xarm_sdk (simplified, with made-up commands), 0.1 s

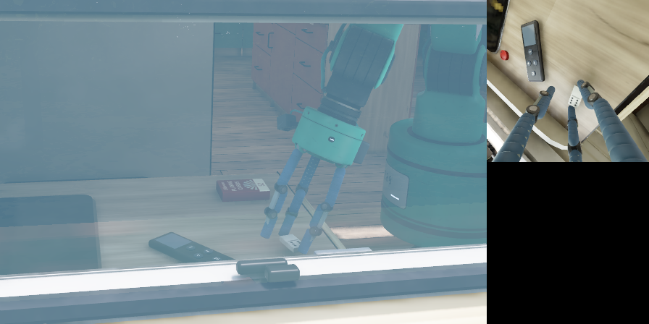R 643 641 40, 37 9 -92, -25 -95 -19, 56. Camera 960 1654 519, -22 -92 -32, -97 22 4
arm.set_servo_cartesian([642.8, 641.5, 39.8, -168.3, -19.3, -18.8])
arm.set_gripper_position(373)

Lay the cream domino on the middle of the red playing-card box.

arm.set_servo_cartesian([643.9, 633.1, 65.4, -168.4, -19.2, -18.8])
arm.set_gripper_position(348)
